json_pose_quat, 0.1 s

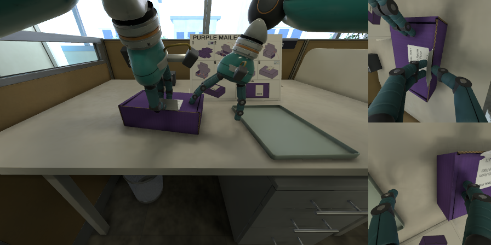R 534 -97 61, 6 30 -95, 18 93 31, 126, tips 0 -75 146, 12 74 147, -12 74 146. L 483 52 102, 49 -6 -87, -86 13 -49, 7, tips 0 12 146, 12 -11 147, -12 -13 146. Base. Head 0 32. Camera 190 0 222, 85 0 -53, 0 -100 0
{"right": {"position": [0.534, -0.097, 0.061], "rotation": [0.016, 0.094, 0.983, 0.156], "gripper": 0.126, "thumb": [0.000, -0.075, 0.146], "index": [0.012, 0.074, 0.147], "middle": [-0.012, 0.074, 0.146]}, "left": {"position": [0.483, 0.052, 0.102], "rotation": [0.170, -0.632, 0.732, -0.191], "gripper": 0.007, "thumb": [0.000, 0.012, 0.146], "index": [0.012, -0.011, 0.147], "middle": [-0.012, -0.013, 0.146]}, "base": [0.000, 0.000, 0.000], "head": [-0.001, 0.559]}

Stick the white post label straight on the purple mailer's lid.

{"right": {"position": [0.533, -0.098, 0.054], "rotation": [0.011, 0.096, 0.985, 0.140], "gripper": 0.117, "thumb": [0.000, -0.076, 0.145], "index": [0.012, 0.069, 0.148], "middle": [-0.012, 0.067, 0.149]}, "left": {"position": [0.484, 0.052, 0.102], "gripper": 0.000, "thumb": [0.000, 0.007, 0.146], "index": [0.012, -0.005, 0.147], "middle": [-0.012, -0.008, 0.146]}}
